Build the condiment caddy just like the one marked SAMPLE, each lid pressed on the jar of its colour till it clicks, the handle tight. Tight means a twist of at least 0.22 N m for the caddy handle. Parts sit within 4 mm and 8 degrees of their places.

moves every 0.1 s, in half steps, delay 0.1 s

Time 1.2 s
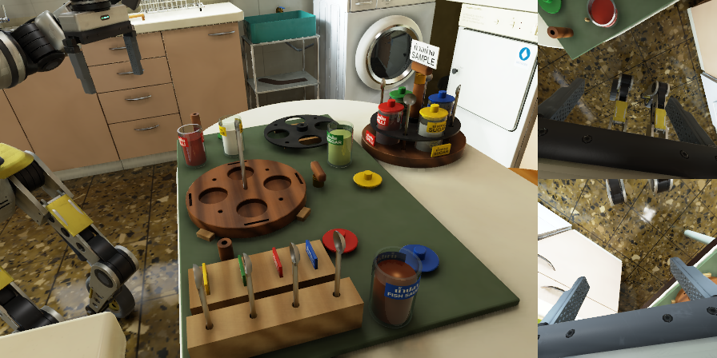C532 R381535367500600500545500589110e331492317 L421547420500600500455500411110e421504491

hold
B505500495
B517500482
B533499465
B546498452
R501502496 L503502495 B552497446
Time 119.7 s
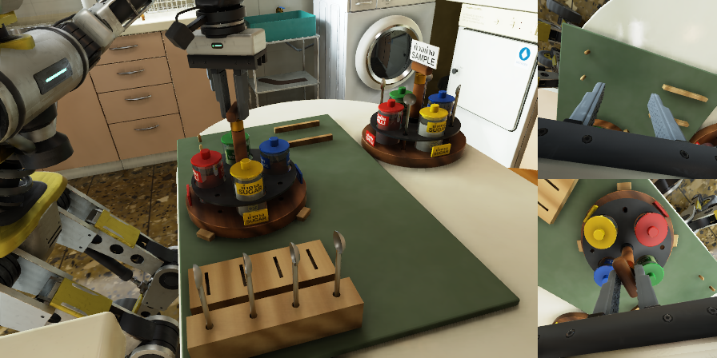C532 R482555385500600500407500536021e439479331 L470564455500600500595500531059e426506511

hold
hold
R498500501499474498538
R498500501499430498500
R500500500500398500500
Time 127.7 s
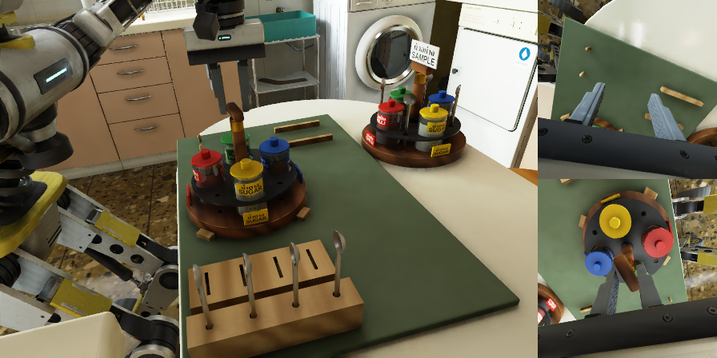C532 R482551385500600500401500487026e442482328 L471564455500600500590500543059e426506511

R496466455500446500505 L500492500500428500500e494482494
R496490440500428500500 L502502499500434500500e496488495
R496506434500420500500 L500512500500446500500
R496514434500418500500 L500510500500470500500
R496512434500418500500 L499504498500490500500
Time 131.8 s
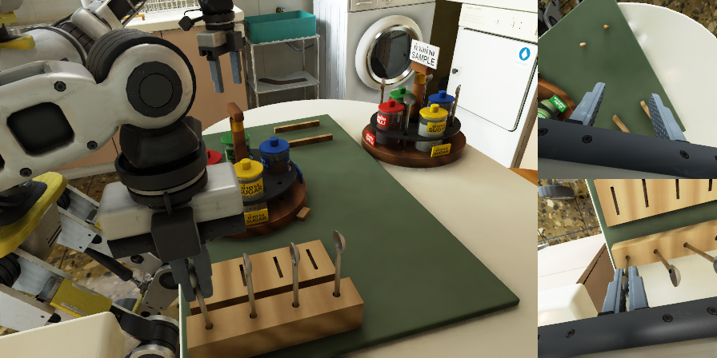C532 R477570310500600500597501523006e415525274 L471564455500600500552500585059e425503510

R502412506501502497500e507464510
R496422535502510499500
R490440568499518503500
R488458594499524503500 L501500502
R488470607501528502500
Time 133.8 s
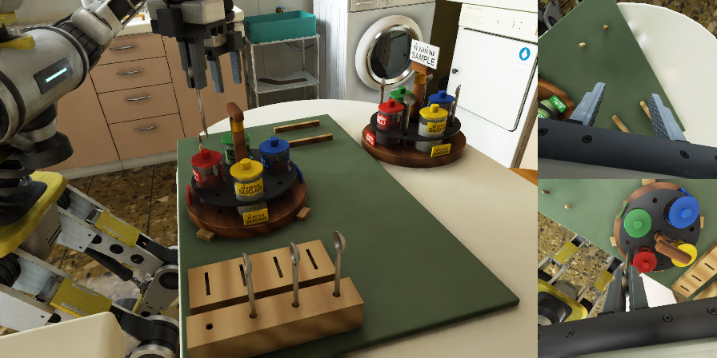C532 R467546394496600503586505448006e445487325 L471564455500600500552500585059e425503510

R499552503
R500530500
R499510498
hold
hold
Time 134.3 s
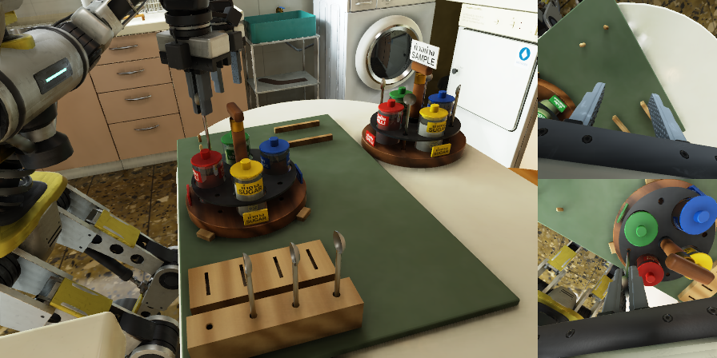C532 R466556395496600503585505448006e448490325 L471564455500600500552500585059e425503510

R502508499
R502516499
R499522498e501502504
R500520500
R500512500
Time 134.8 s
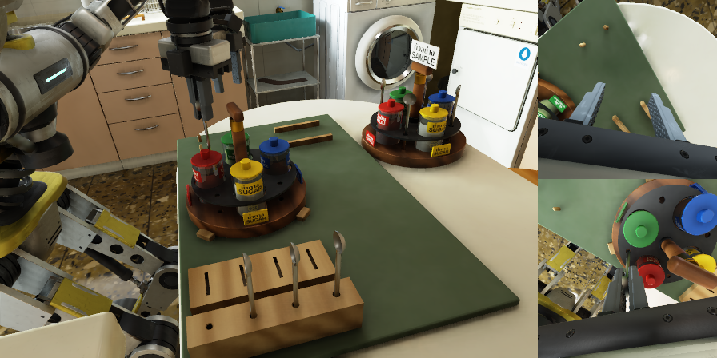C532 R466559395495600503585505448006e449491326 L471564455500600500552500585059e425503510

hold
hold
hold
R500524500
R500546500
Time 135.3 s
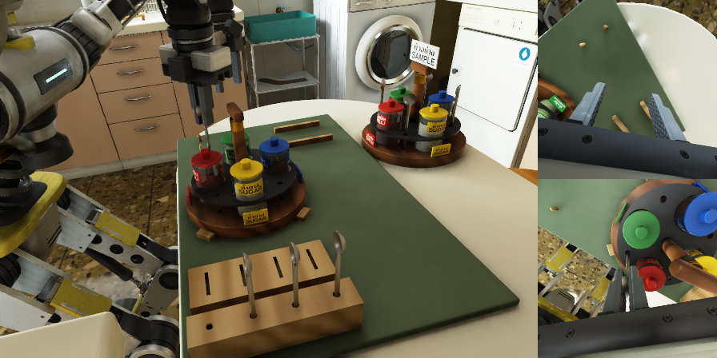C532 R466561395496600503585505448006e449491326 L471564455500600500552500585059e425503510

R500544500
R500528500
R500514500
R503504501500500500511
hold
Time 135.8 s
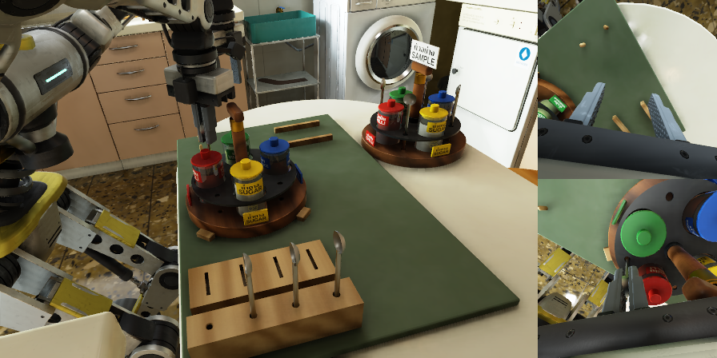C532 R466570395495600503585506448006e451494326 L471564455500600500552500585059e425503510

R500500500
hold
R500496500
R500478500
R500458500
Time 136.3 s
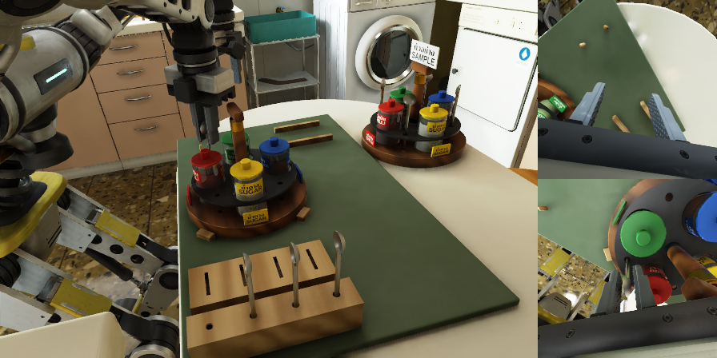C532 R466569395495600503585506448017e451494326 L471564455500600500552500585059e425503510

R500440500
R501428497e478474496
R504416486500498500500
R509412470500492500500
R517442434500482500500
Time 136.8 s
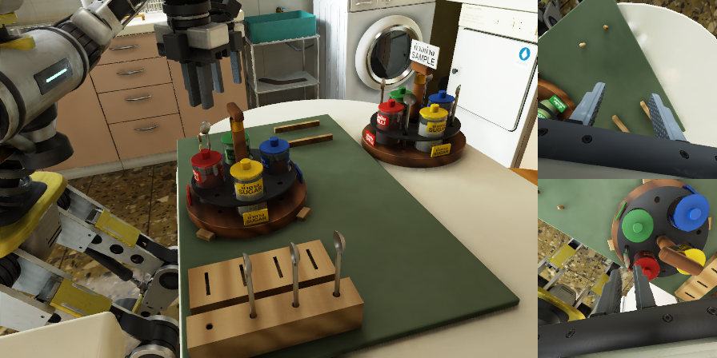C532 R467550393496600503586505449017e446489324 L470564455500600500552500585059e425503510

R526480404497474499500
R532506389497470499500e479530421
R532516389499468498514e475534422
R530518390499468498500
R530520388497470499500
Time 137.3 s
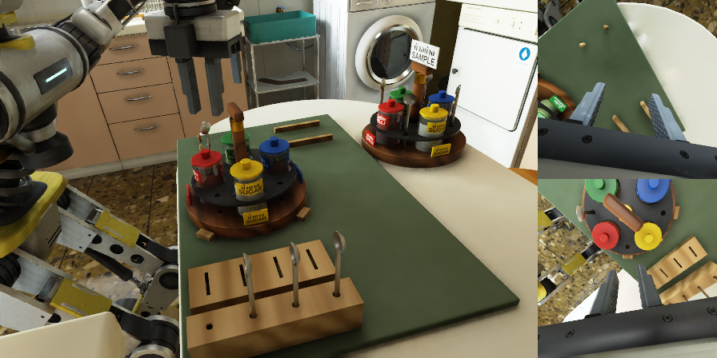C532 R475547367496600502596504472031e440494306 L471564455500600500552500585059e425503510

R530520390497470497500
R530520390499470496500
R530520390499470498500e465538450
R530520390499470498500e466534458
R531518392499468496500e470534465
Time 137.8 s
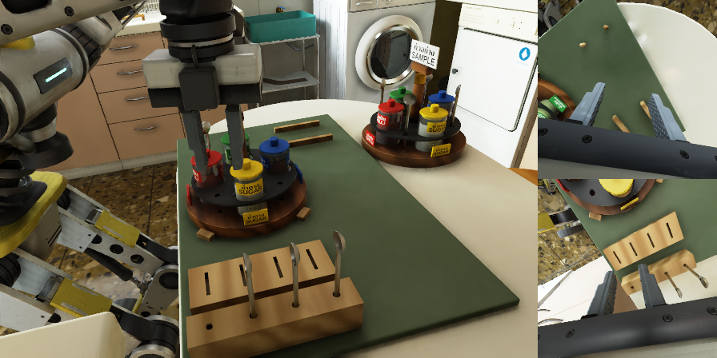C532 R483552336498600501600502500031e432506289 L471564455500600500552500585059e425503510

R530520394499470498500e474534470
R526528410499476498500
R519536433497482499500
R510526465497488499500
R505510488
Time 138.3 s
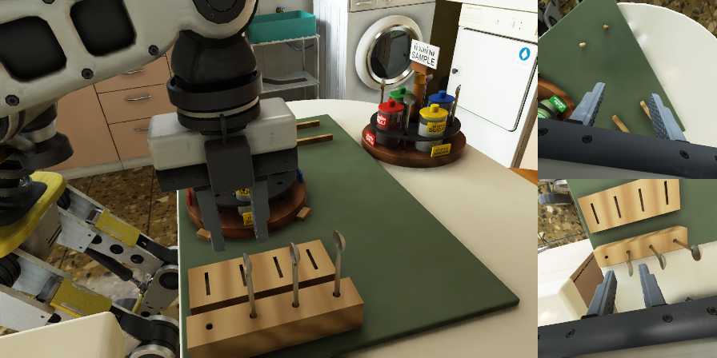C532 R489559313499600500597501523031e426515281 L471564455500600500552500585059e425503510

hold
hold
R499522503
R499546503
R500558500
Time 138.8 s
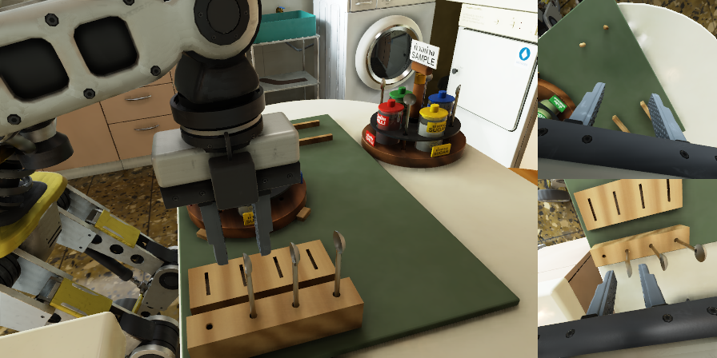C532 R489563313500600500597500524031e426516281 L470564455500600500552500585059e425503510

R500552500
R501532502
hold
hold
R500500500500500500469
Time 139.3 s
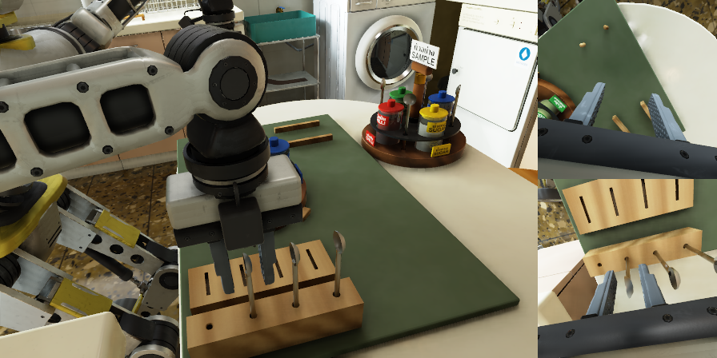C532 R489572313500600500597500524031e426520280 L471564455500600500552500585059e425503510

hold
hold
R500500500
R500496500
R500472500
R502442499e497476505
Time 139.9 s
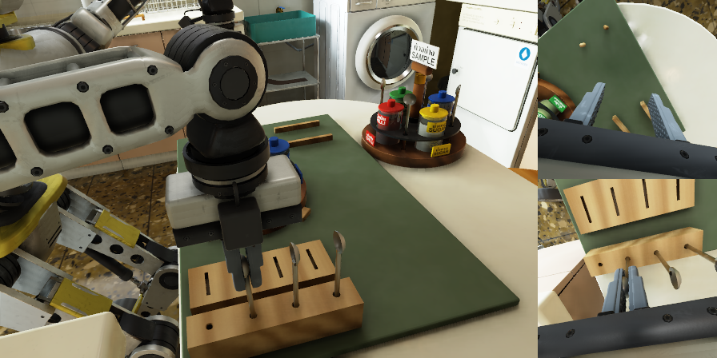C532 R489572313499600500597501524006e426520280 L471564455500600500552500585059e425503510

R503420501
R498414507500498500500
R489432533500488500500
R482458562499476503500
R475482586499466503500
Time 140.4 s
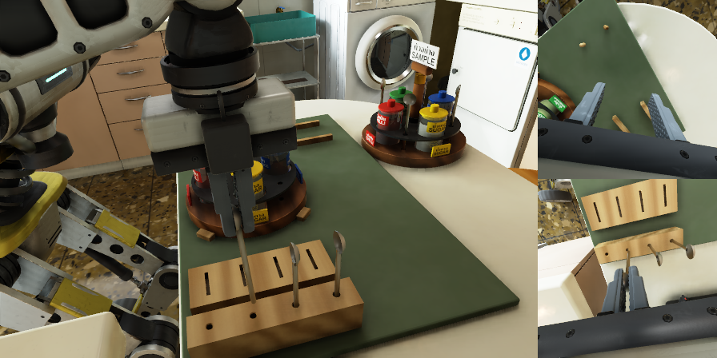C532 R488553316500600500596500527006e426513282 L471564455500600500552500585059e425503510

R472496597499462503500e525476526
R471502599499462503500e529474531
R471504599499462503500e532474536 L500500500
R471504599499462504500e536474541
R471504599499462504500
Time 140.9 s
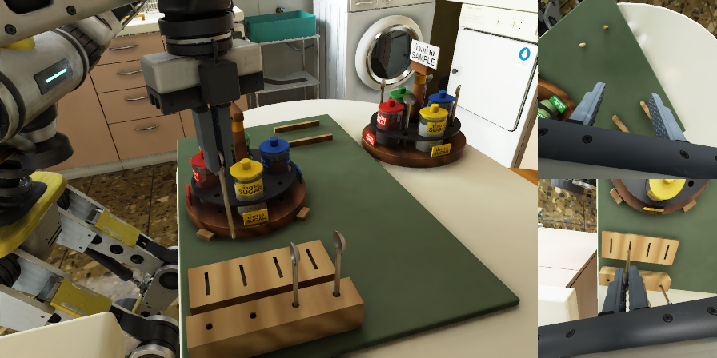C532 R481551341498600498582503558006e434506290 L470564455500600500552500585059e425503510

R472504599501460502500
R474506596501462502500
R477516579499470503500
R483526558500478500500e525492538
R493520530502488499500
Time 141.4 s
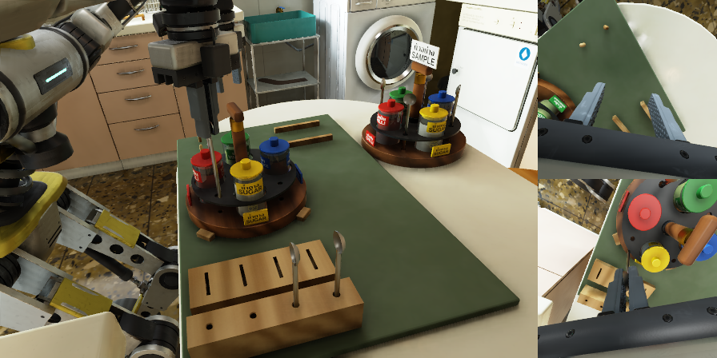C532 R474553366497600495557506582006e445501304 L471564455500600500552500585059e425503510

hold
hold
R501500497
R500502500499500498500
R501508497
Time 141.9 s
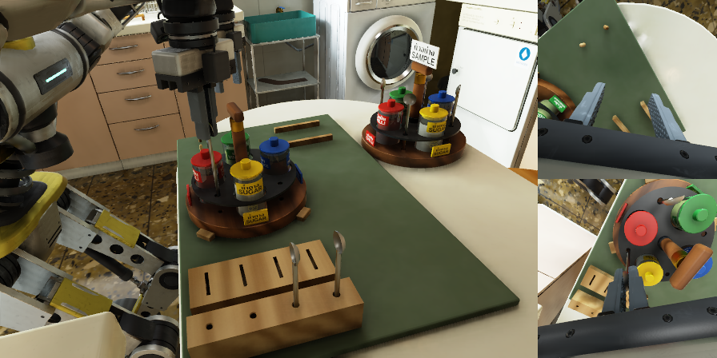C532 R472556370496600496553505585006e446501306 L470564455500600500552500585059e425503510

R501516496497498499500
R501522496
R501522497
R502516499
hold
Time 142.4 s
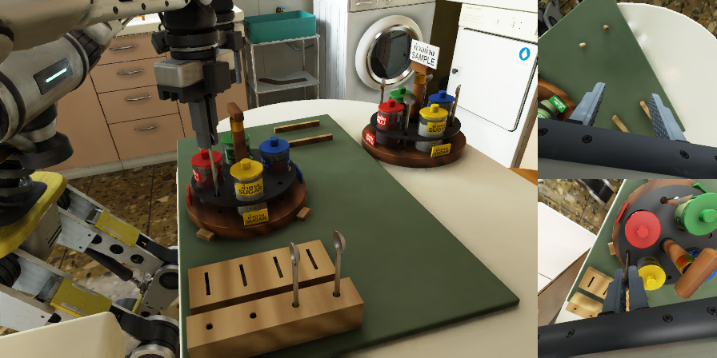C532 R472560370497600495552506585006e447503306 L470564455500600500552500585059e425503510

hold
hold
R501524497
R501546497
R501544497
